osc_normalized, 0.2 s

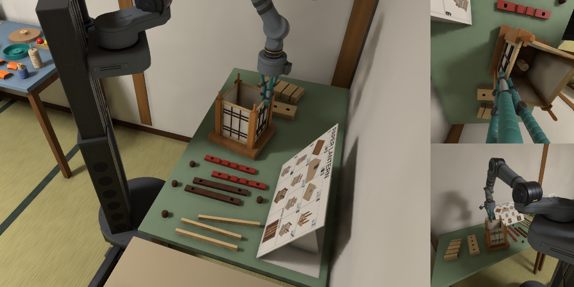R 574 -141 207, 0 0 -100, -97 -25 0, 11. Base. Camera 115 -1142 999, 18 70 -69, 97 -24 0

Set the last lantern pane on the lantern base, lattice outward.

[0.006, -0.001, 0.000, -0.001, 0.004, -0.001, 0.59, 0.000, 0.000, 0.000]
